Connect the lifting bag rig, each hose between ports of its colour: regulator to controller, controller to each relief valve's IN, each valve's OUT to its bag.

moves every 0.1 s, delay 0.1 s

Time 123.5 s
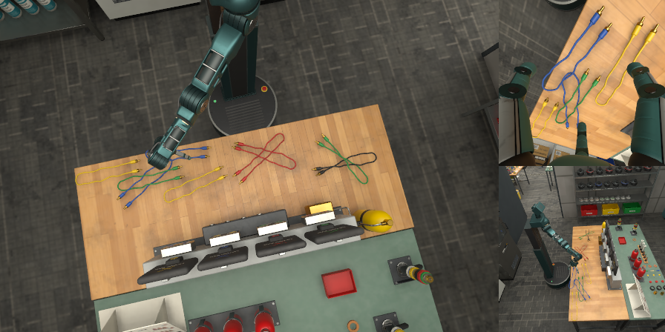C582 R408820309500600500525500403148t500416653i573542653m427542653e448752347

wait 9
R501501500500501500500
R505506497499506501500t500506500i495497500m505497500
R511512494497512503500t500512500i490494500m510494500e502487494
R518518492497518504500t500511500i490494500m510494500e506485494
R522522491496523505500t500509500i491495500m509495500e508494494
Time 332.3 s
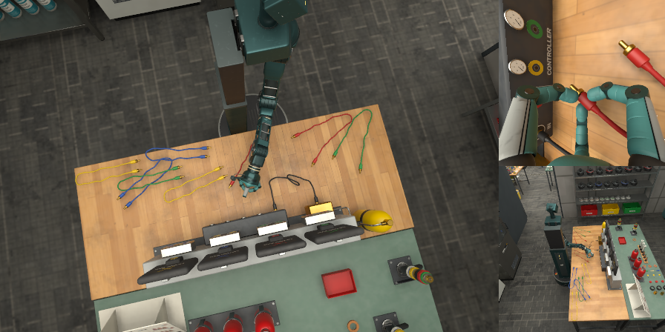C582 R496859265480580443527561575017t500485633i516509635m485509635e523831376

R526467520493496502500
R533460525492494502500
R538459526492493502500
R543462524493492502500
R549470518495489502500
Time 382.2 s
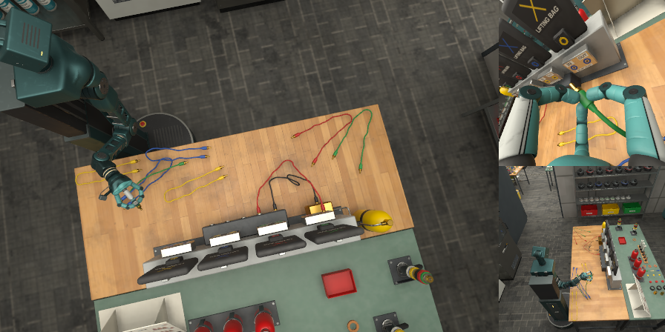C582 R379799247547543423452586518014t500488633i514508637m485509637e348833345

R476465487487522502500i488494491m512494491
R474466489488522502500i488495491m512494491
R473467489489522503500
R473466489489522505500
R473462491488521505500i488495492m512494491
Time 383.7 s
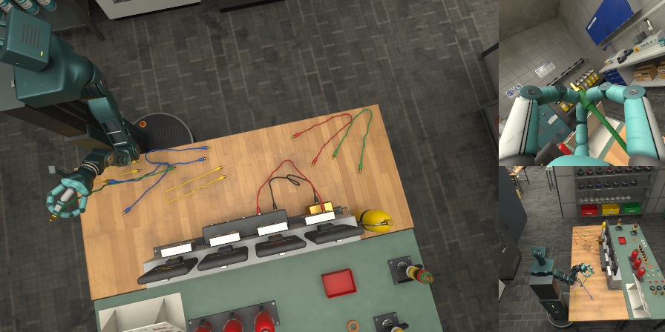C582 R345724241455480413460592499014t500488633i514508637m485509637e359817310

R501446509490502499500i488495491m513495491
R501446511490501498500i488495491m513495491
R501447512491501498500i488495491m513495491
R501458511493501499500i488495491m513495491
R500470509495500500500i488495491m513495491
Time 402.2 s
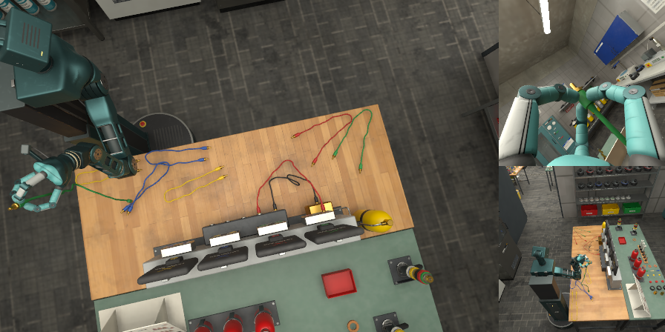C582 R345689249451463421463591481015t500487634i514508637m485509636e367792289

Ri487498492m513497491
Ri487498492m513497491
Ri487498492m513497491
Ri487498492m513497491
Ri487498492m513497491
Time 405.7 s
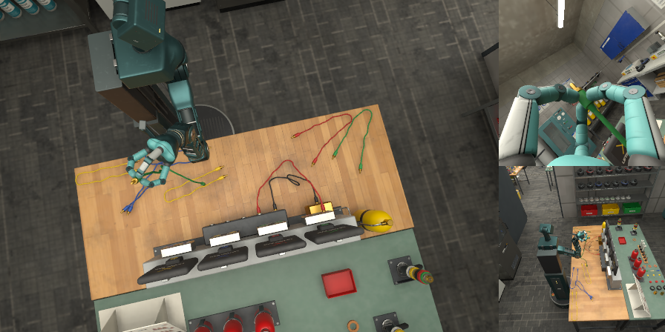C582 R423689266451463421462591481015t500487634i514508636m485509636e444792305

Ri487498492m513497491
Rt500501500i487498492m513497492
Ri487498492m513497492
Ri487498492m513497491
Ri487498492m513497491
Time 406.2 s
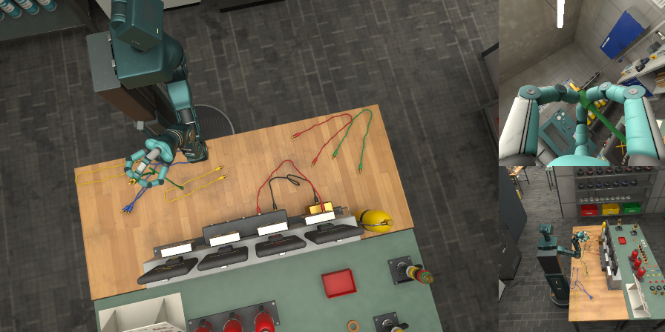C582 R422689265451463421463591481015t500487633i514508637m485509636e444792305

Ri487498492m513497491
Ri487498492m513497491
Ri487498492m513497491
Ri486497491m516496489
R508496501499495500500t500503499i484496490m517495488
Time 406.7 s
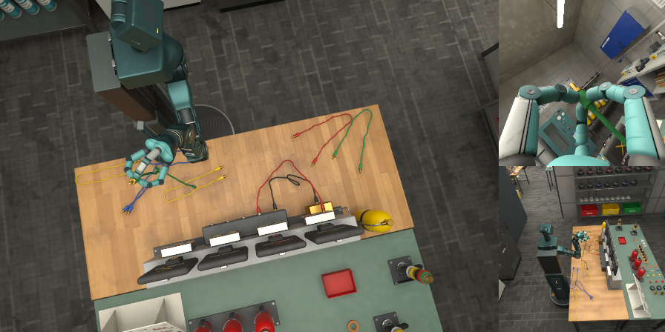C582 R421689265451463421463591481015t500487633i514508636m485509636e444792305

R518491501497488500500i483496489m518494488
R530487502496481500500i483496489m517495488
R540484504496476500500i483496489m517495489
R545483507495473500500i483496489m517495489
R547486510495472501500i483496489m517495488
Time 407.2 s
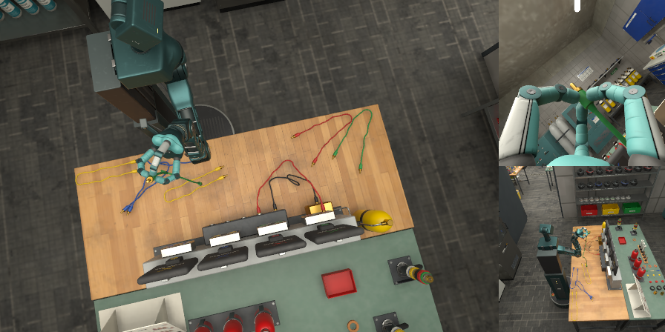C582 R437683266477458412471589465014t500487633i514508637m485509636e447789304

R548489514496472502500i483496489m517495488
R549492517497472503500i483496489m517495488
R550495521497472504500i483496489m517495488
R549497524497472504500i483496489m517495488
R548500527498472504500i483496489m517495488
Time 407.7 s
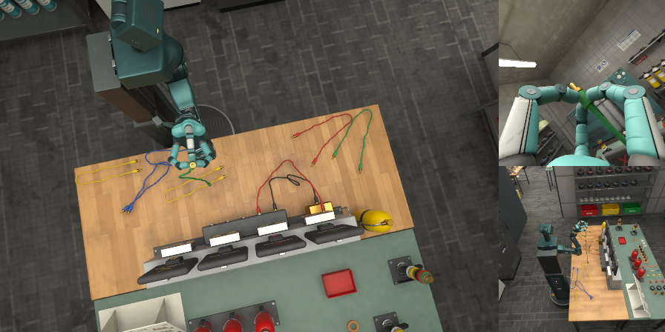C582 R465678276526453416490586449014t500487633i514508637m485509636e452785304

R547504530499472504500i483496489m517495488
R546510532500472505500i483496489m517495488
R545515532501472505500i483496489m517495488
R543521532502472505500i483496489m517495488
R541527531504473506500i483496489m517495488
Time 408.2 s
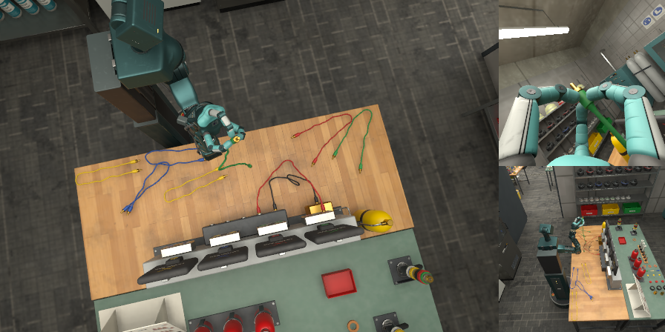C582 R492683293568456441511586450014t500487633i514508636m485509636e459788308

R536535529506474507500i483496489m517495488
R530542525507476509500i483496489m517495488
R521550516508480510500i483496489m517495488
R512555506509486511500i483496489m517495488
R502558496510492512500i483496489m517495488
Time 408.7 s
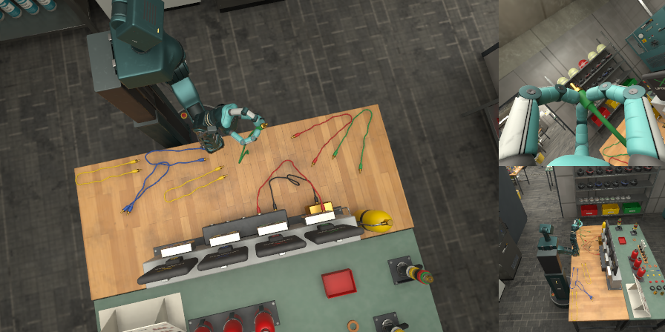C582 R509707307592474471516593467014t500487633i514508636m485509636e459802318

R495558490510496512500i483496489m517495488
R488557487509499511500i483496488m517495487
R483556486509501510500i483496488m517495487
R479555486509502510500i483496489m517495488
R477554487509503509500i483496488m517495488
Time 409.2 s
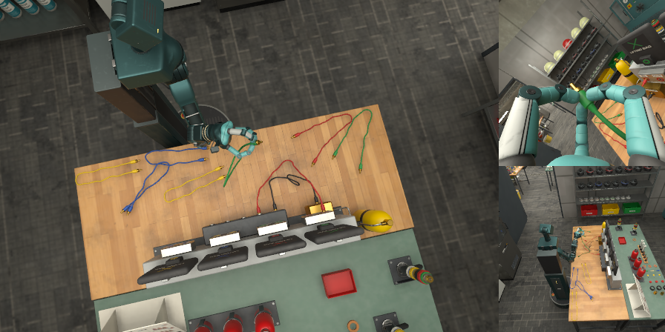C582 R504739301596498473498599485014t500487633i514508636m485509636e443819331

R474553489509505508500i483496488m517495488
R471553490509506507500i483496488m517495488
R469551492510507506500t500502500i483496489m517495488
R468550493511508505500i483496489m517495488
R467550493511509504500i483496488m517495488
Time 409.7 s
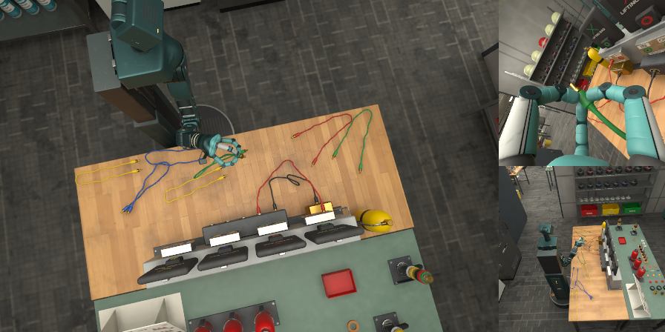C582 R488768295592515464485599504014t500487633i514508637m485509636e430830351

R466549491512511502500i483496488m517495488
R469545482513514499500t500502499i483496488m517495488
R474540470514517496500i483496488m517495488
R479536459513519495500i483496488m517496488
R483534452512521495500i483496489m517496488
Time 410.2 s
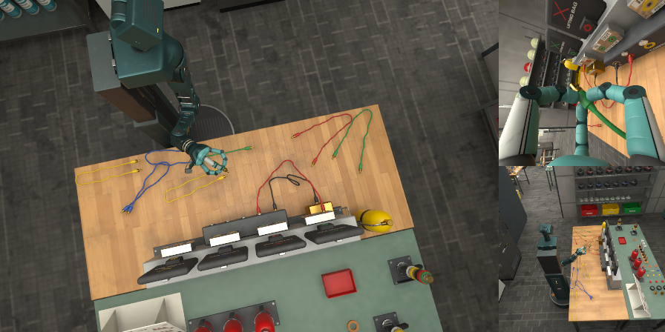C582 R471793284581524447492595531014t500487633i514508636m485509636e426834373

R486533452510521497500i483496489m517495488
R488534453508521498500t500502500i483496489m517495488
R489538456506521500500i483496488m517495488
R491541458505521502500i483496488m517496488
R494545462503519505500i483497488m517496488
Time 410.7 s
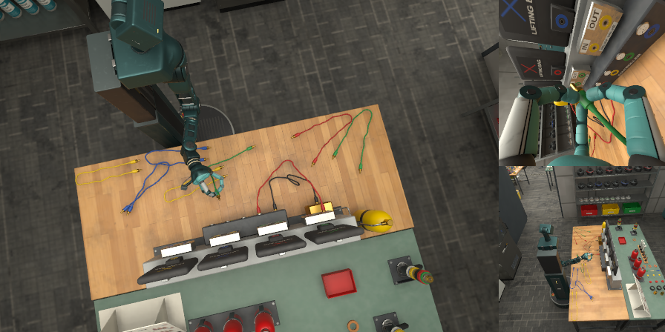C582 R463813258557532424511588545014t500487634i514508636m485509636e427834371

R499549466502517508500i483497488m517496488
R503550473502514510500i483497488m517496488
R508548480501510512500i483497488m517496488
R512549484501506513500i483497488m517496488
R516553487502503514500i483497488m517496488
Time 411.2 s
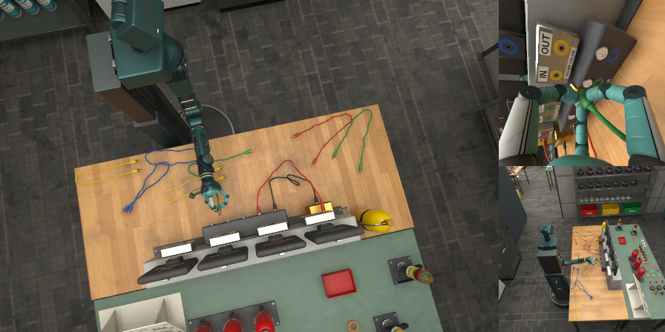C582 R464840243530542414507589546014t500487634i514508636m485509636e430833365

R516551491503501515500i483497488m517496488
R514540495502499513500i483497488m517496488
R510525499502499508500i483497488m517496488
R505511500i483497489m517496488
Ri483497489m517496488
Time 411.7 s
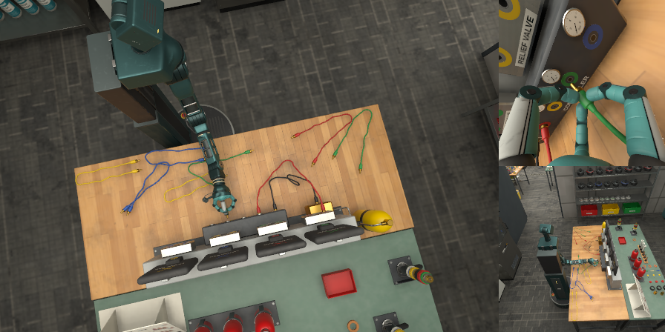C582 R470861239519550415490587549014t500487634i514508636m485509636e434831357

Ri483497488m517496488
Ri483497488m517496488
R500501499i483497488m517496488
R501501495i483497489m517496488
R501500492i483497489m517496488
R501500492i483497488m517496488
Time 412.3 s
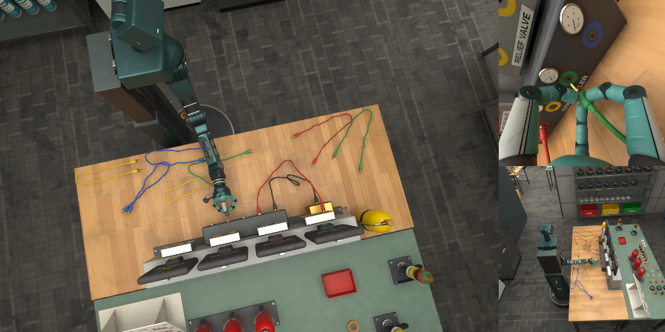C582 R471861238520550416490587549014t500487634i514508636m485509636e435831355

R501500494i483497488m517496488
R501500496i483497488m517496488
R501498496i483497489m517496488
R501497497499500501500i483497488m517496488
R500496498499501501500i483497488m517496488
